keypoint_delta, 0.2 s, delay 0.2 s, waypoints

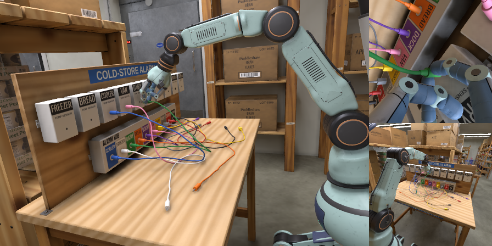R -160 154 964, -54 82 20, -77 -57 28, 17, tips 0 27 100, 11 2 142, -11 2 142. Base. Camera 371, -2 26 97, 100 8 0

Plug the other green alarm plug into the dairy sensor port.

R490500504489491503511507495i485497492m516497491 B500501500
